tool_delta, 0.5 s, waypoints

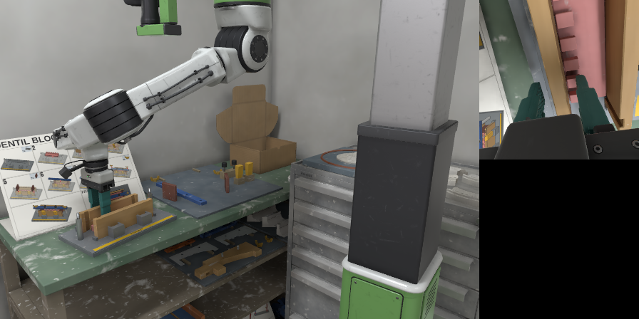R -413 448 1065, 0 100 0, 80 0 -60, 40. Base. Camera 515, 0 27 96, 100 0 0

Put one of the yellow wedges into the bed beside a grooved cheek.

R563512443500500482500 B500500500
